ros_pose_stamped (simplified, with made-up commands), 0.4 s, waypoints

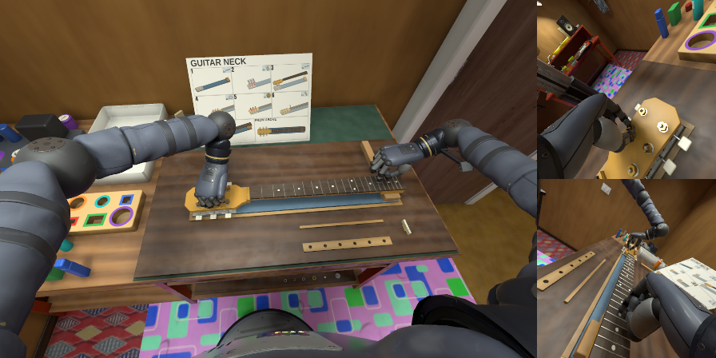R 469 -396 931, -7 34 -94, 9 94 33, 0, tips 21 44 80, 19 40 121, 6 43 75, -10 40 66, -22 39 60. L 477 94 922, 0 -1 -100, 89 -45 0, 1, tips 16 -35 124, 16 -58 124, 7 -45 63, -10 -43 56, -22 -42 50. Base. Head -9 54. Camera 122 -11 1493, 58 -9 -81, -16 -99 0
right_pose: {position: {x: 0.4690, y: -0.3961, z: 0.9312}, orientation: {x: -0.037, y: -0.984, z: -0.169, w: 0.040}}
right_gripper: {position: 0.0000}
right_thumb: {thumb_x: 0.0210, thumb_y: 0.0442, thumb_z: 0.0802}
right_index: {index_x: 0.0186, index_y: 0.0402, index_z: 0.1208}
right_middle: {middle_x: 0.0058, middle_y: 0.0432, middle_z: 0.0745}
right_ring: {ring_x: -0.0100, ring_y: 0.0402, ring_z: 0.0660}
right_little: {little_x: -0.0220, little_y: 0.0388, little_z: 0.0601}
left_pose: {position: {x: 0.4770, y: 0.0942, z: 0.9222}, orientation: {x: 0.852, y: 0.524, z: -0.005, w: 0.003}}
left_gripper: {position: 0.0013}
left_thumb: {thumb_x: 0.0160, thumb_y: -0.0351, thumb_z: 0.1236}
left_index: {index_x: 0.0159, index_y: -0.0580, index_z: 0.1244}
left_middle: {middle_x: 0.0066, middle_y: -0.0450, middle_z: 0.0630}
left_ring: {ring_x: -0.0101, ring_y: -0.0434, ring_z: 0.0556}
left_little: {little_x: -0.0218, little_y: -0.0417, little_z: 0.0504}
base: {forward: 0.0000, left: 0.0000, turn_left: 0.000}
head: {pan: -0.157, tilt: 0.943}

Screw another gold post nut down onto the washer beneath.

right_pose: {position: {x: 0.4687, y: -0.3963, z: 0.9276}, orientation: {x: -0.038, y: -0.984, z: -0.169, w: 0.041}}
right_gripper: {position: 0.0002}
right_thumb: {thumb_x: 0.0210, thumb_y: 0.0443, thumb_z: 0.0803}
right_index: {index_x: 0.0186, index_y: 0.0392, index_z: 0.1208}
right_middle: {middle_x: 0.0058, middle_y: 0.0431, middle_z: 0.0746}
right_ring: {ring_x: -0.0100, ring_y: 0.0402, ring_z: 0.0659}
right_little: {little_x: -0.0225, little_y: 0.0383, little_z: 0.0605}
left_pose: {position: {x: 0.4773, y: 0.0945, z: 0.9221}, orientation: {x: 0.882, y: 0.471, z: -0.002, w: -0.001}}
left_gripper: {position: 0.0053}
left_thumb: {thumb_x: 0.0161, thumb_y: -0.0322, thumb_z: 0.1238}
left_index: {index_x: 0.0160, index_y: -0.0608, index_z: 0.1247}
left_ring: {ring_x: -0.0102, ring_y: -0.0437, ring_z: 0.0554}
left_little: {little_x: -0.0210, little_y: -0.0409, little_z: 0.0510}
